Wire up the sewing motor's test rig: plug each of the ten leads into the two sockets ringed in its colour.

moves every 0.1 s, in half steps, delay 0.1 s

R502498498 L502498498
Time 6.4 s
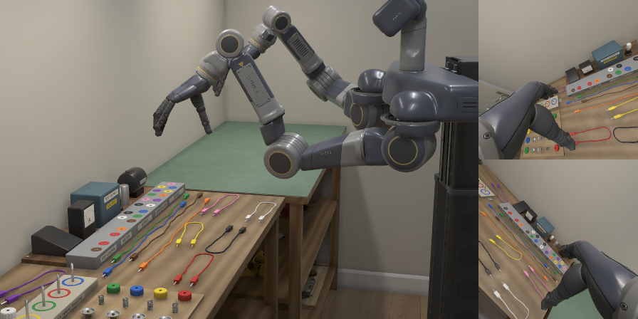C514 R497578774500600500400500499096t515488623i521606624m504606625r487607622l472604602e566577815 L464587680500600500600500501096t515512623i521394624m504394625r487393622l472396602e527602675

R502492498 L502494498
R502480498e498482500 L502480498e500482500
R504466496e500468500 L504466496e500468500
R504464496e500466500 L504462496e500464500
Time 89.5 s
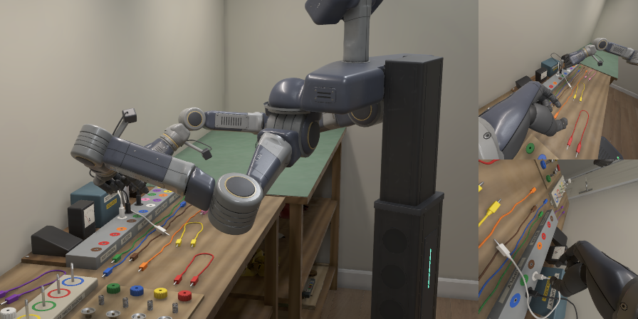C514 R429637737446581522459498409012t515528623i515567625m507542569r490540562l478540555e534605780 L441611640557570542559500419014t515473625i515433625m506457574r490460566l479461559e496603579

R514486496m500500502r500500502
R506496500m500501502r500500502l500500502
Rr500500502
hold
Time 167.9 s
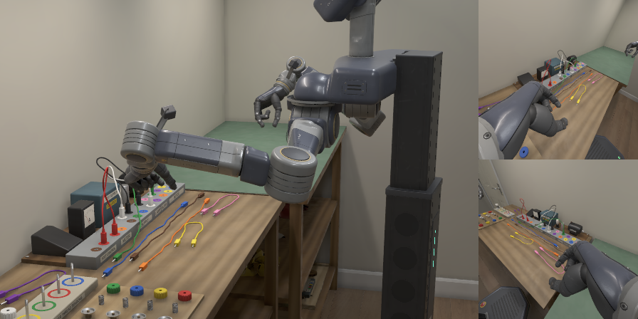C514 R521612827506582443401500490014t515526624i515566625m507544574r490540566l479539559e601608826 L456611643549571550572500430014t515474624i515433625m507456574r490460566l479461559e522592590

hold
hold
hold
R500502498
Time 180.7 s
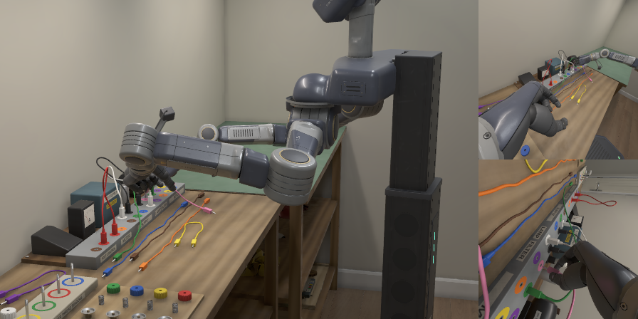C514 R428652787425560529467505406000t519536625i516558625m507545562r490543556l478542551e548619812 L455611642549571551572500430014t515474624i515433625m507456574r490460566l479461559e523592590

R502504500
R502506500
R502506500
R502504498
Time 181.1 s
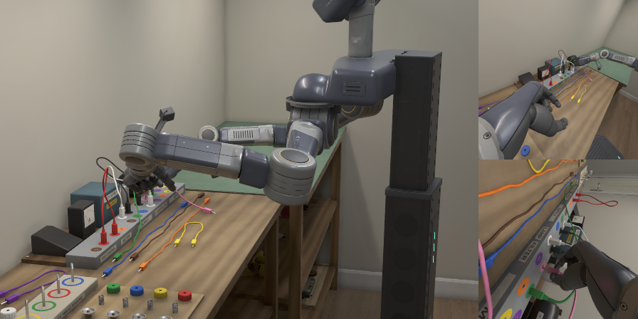C514 R428653786425560529467505406000t517536625i516558625m507545562r490543556l478542551e548619811 L455611642549571551572500430014t515474624i515433625m507456574r490460566l479461559e523592590

Rt500515495i503484494
R500502498t501518494i503481493
R498500498t502520492i504479491
R498500498t503523490i505476489
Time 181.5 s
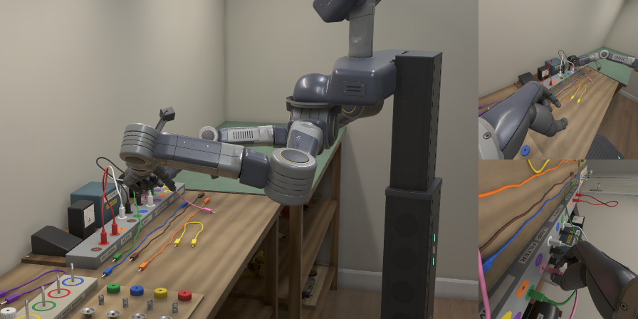C514 R427653786425560529467505406000t516537625i516558625m507545562r490543556l478542551e548620811 L455611642549571551572500430014t515474624i515433625m507456574r490460566l479461559e523592590

Rt503526488i505474487
Rt504528487i506471485
R502500500
hold
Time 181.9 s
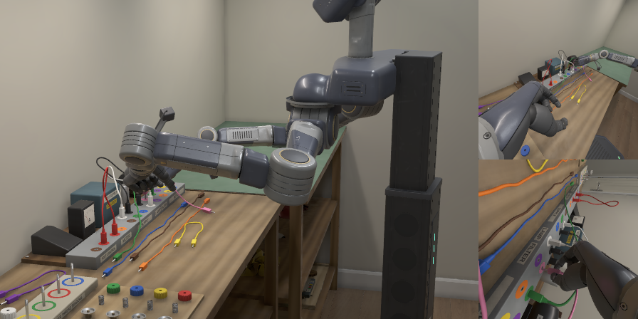C514 R427653786425560529467505406000t516537624i516557625m507545562r490543556l478542551e547619811 L455611642549571551572500430014t515474624i515433625m507456574r490460566l479461559e522592590

Ri506472486
hold
hold
hold
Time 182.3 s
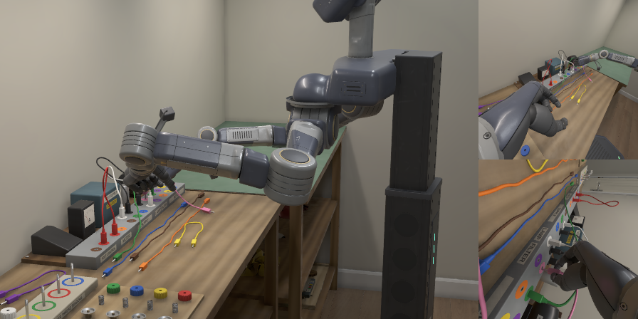C514 R427653785425560529467505406000t516537624i516557625m507545562r490543556l478542551e547619811 L455611642549571551572500430014t515474624i515433625m507456574r490460566l479461559e522592590

hold
hold
hold
hold
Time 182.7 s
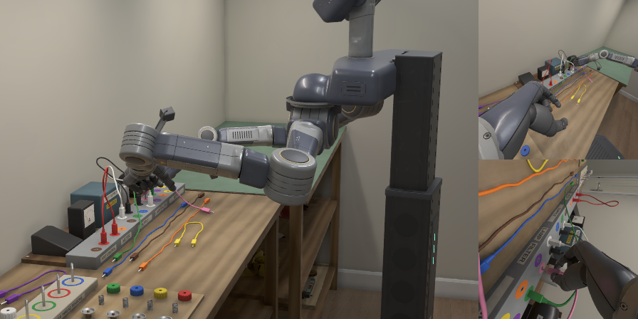C514 R427653785426560529467505406000t516537624i516557625m507545562r490543556l478542551e547619811 L455611642549571551572500430014t515474624i515433625m507456574r490460566l479461559e522592590

hold
hold
hold
hold
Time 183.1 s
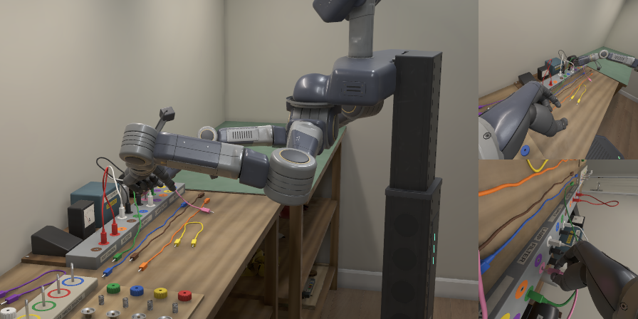C514 R427653785426560529467505406000t516537624i516557625m507545562r490543556l478542551e547619811 L455611642549571551572500430014t515474624i515433625m507456574r490460566l479461559e522592590

hold
hold
hold
hold
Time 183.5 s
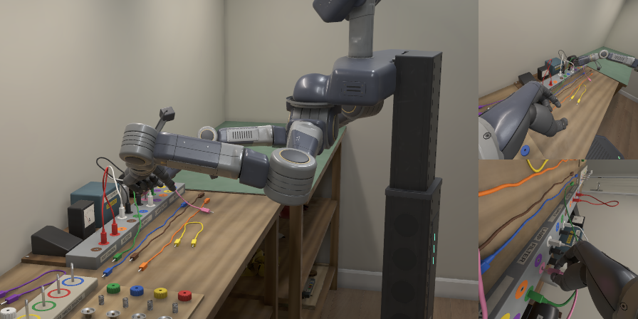C514 R427653785426560529467505406000t516537624i516557625m507545562r490543556l478542551e547619811 L455611642549571551572500430014t515474624i515433625m507456574r490460566l479461559e522592590

hold
hold
hold
hold
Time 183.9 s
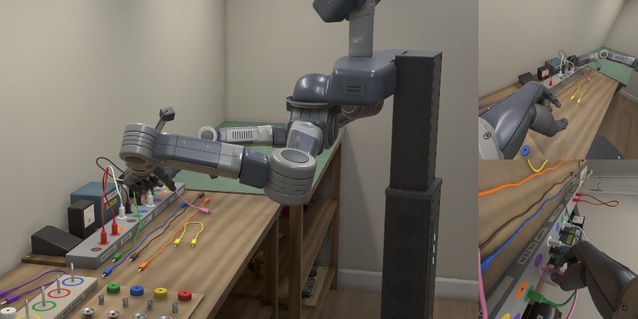C514 R427653785426560529467505406000t516537624i516557625m507545562r490543556l478542551e547619811 L455611642549571551572500430014t515474624i515433625m507456574r490460566l479461559e522592590

hold
hold
hold
hold
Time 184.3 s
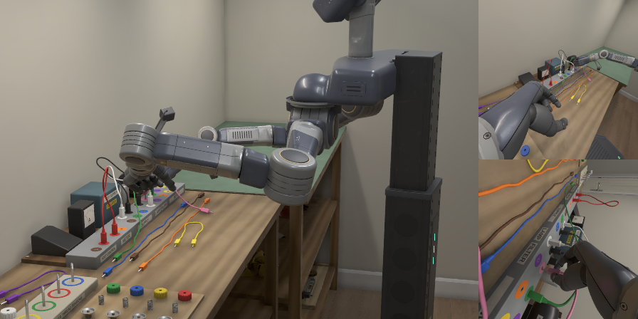C514 R427653785426560529467505406000t516537624i516557625m507545562r490543556l478542551e547619811 L455611642549571551572500430014t515474624i515433625m507456574r490460566l479461559e522592590

R502498500
R502494502t506534482i507466480
R502488506500500496500t506533484i507468482
R502484508500502492500t504525490i505475488
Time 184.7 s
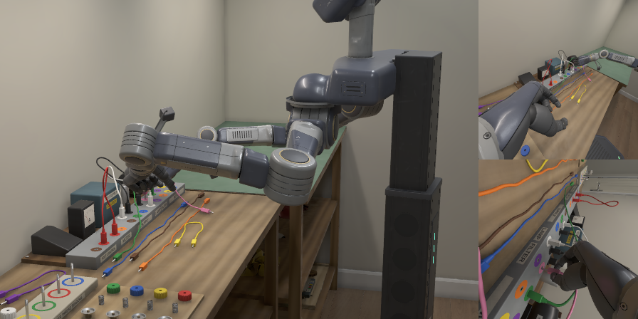C514 R427653786426560529467505406000t517537624i516557625m507545562r490543556l478542551e547619811 L455611642549571551572500430014t515474624i515433625m507456574r490460566l479461559e522592590

R502488506500500492500t502517494i503482493m500501499r500501499
R502494504500500494500t501517494
hold
R502498502m500500501
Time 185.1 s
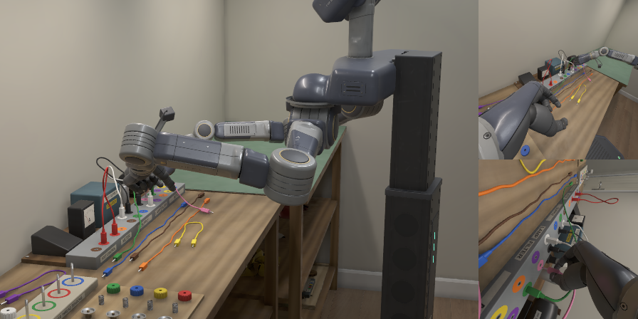C514 R427651787429564530467507406000t518536625i516558625m507546561r490544555l478542551e545616812 L455611642549571551572500430014t515474624i515433625m507456574r490460566l479461559e523592590

hold
hold
hold
hold
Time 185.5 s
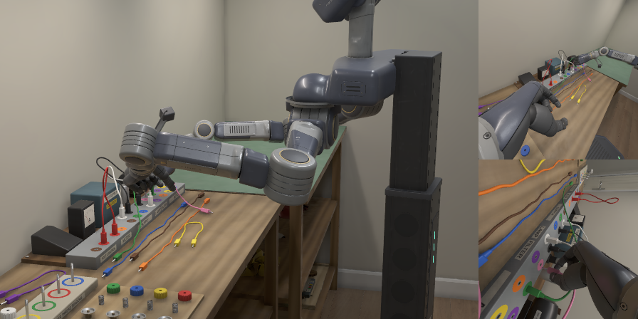C514 R427651787429564530467507406000t518536625i516557625m507546562r490544555l478542551e545616812 L455611642549571551572500430014t515474624i515433625m507456574r490460566l479461559e523592590

hold
hold
R504500496
R504504492t499518494r500499501
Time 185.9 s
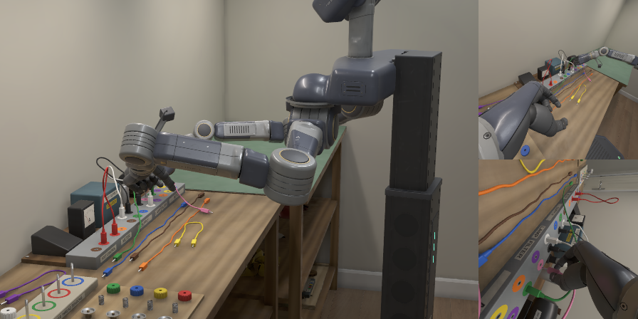C514 R427651787429564530467507406000t518536625i516557625m507546562r490544555l478542551e545616812 L455611642549571551572500430014t515474624i515433625m507456574r490460566l479461559e523592590

R504506494
R502504498
R502504500
R502506502
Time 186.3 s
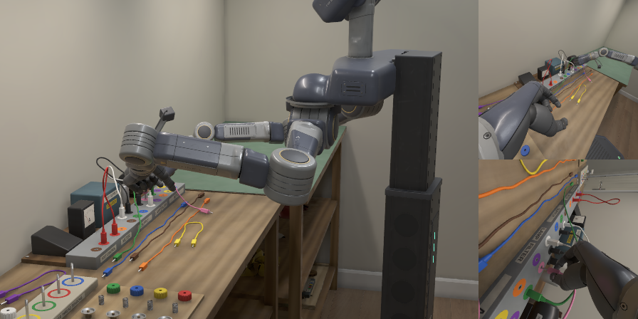C514 R427652786429564530467507406000t517536625i516558625m507546562r490543556l478542551e545616811 L455611642549571551572500430014t515474624i515433625m507456574r490460566l479461559e523592590

R504506502
R504504500
hold
hold
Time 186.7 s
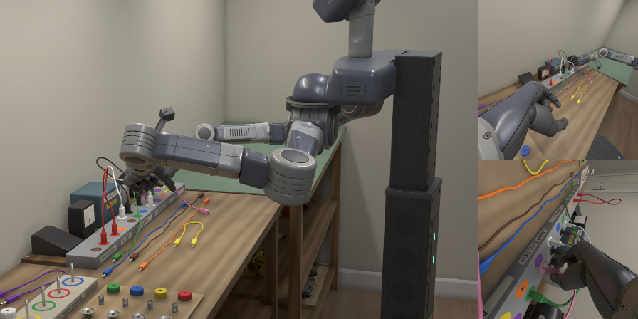C514 R427654785429564530467507406000t517536625i516558625m507546562r490543556l478542551e545617811 L455611642549571551572500430014t515474624i515433625m507456574r490460566l479461559e523592590

R502500502
hold
hold
hold
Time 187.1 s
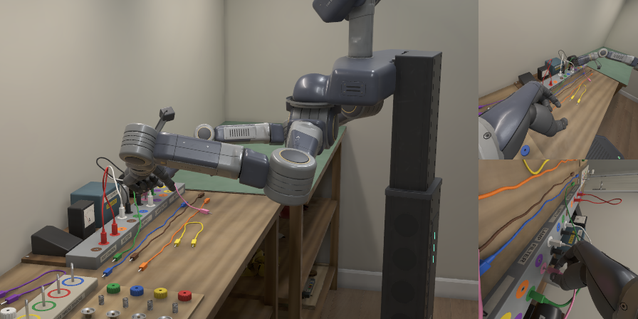C514 R427654786429564530467507406000t517536625i516558625m507546562r490543556l478542551e545617811 L455611642549571551572500430014t515474624i515433625m507456574r490460566l479461559e523592590

hold
hold
hold
hold
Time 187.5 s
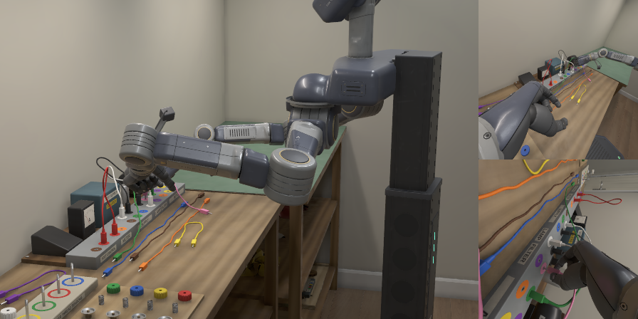C514 R427654786429564530467507406000t517536625i516558625m507546562r490543556l478542551e545617811 L455611642549571551572500430014t515474624i515433625m507456574r490460566l479461559e523592590

R502502504498500486500t501521491i504478490e478474500
R500506506496502470500t501522491i504477490
R500510508496504466500
R500514508496504468500t501527488i504472486
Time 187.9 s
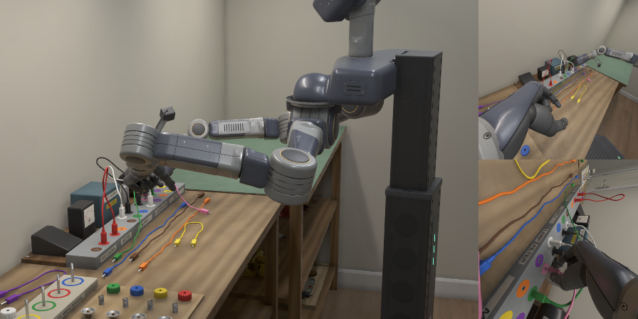C514 R427655786439574529468510406000t517537625i518558626m507546562r490543556l478542551e541612810 L455611642549571551572500430014t515474624i515433625m507456574r490460566l479461559e523592590

R504514512498502480500t502531485i505468482
R508518514500502492500t503535482i506464479
R510522516t505539478i509461475
R510528518t506542474i510458471
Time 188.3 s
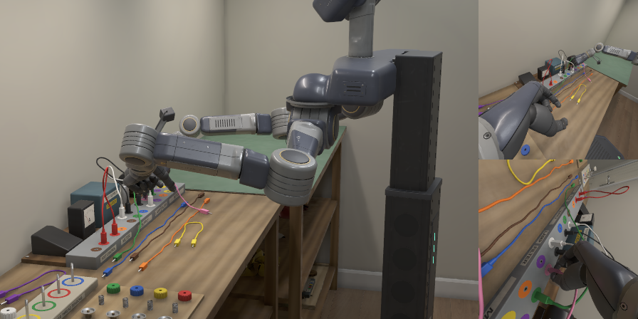C514 R427656786448581528468511406000t516538624i516558625m507546563r490543556l478542551e535608808 L455611642549571551572500430014t515474624i515433625m507456574r490460566l479461559e523592590

R510532522t507543473i511456468
R510530522t508540475i511453467
Rt508536478
R508524514t508537475i511450469
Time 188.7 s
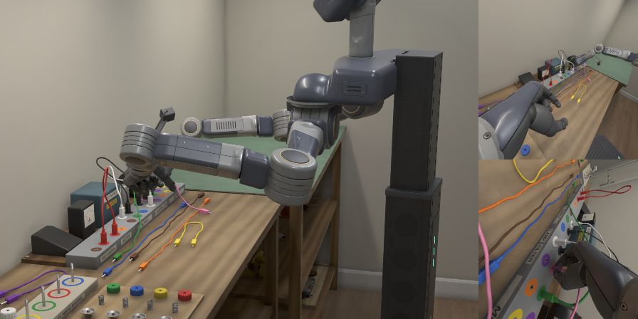C514 R427658788447580528467511406000t513546621i515566625m507546563r490543556l478542551e536610808 L455611642549571551572500430014t515474624i515433625m507456574r490460566l479461559e522592590

hold
hold
hold
hold
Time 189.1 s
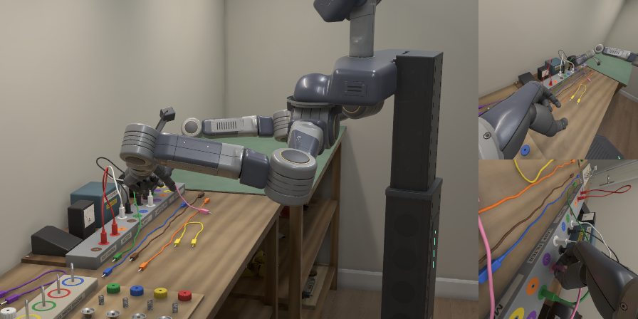C514 R428659788447581527467511406000t513547621i515568625m507546563r490543556l478542551e536610808 L455611642549571551572500430014t515474624i515433625m507456574r490460566l479461559e522592590

R506522510502500496500t506527484i508457481
R506520508t502509496i502484497
R504514502t500499500i500501500
R500510498502500498500t501498500i500502500
R498500492t501497500i500503499
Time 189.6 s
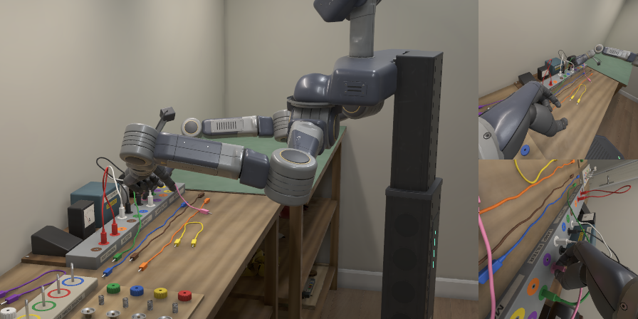C514 R428659788448581527467511406000t511546621i514569626m507546563r490543556l478542551e536610807 L455611642549571551572500430014t515474624i515433625m507456574r490460566l479461559e522592590

R500492488500500502500t501501500i500501500
R504482486t500499500i500504500
R512470488t500501499i500501500
R522454484t500502498i500498500e510480520
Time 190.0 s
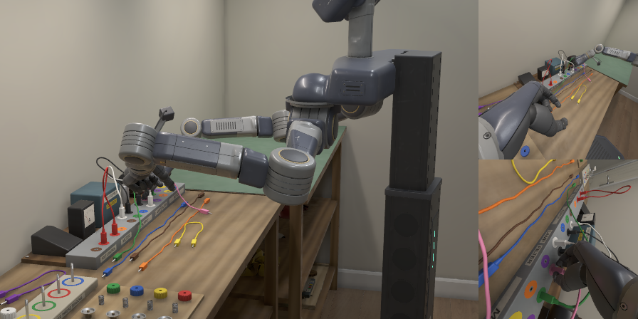C514 R427658787448581527467510406003t513540623i514571626m507546563r490543556l478542551e536610808 L455611643549571551572500430014t515474624i515433625m507456574r490460566l479461559e522592590

R528442484498502498500t500499498i500496500m500499502r500499502l500499501e512468526
R530440488496506490500t501490501m500498506r500497503e502466518
R528444494490512480500t502487503m500498507r500498506l501498505e490462508
R528454496484516468500t502490503m500499506r500499504l501499504
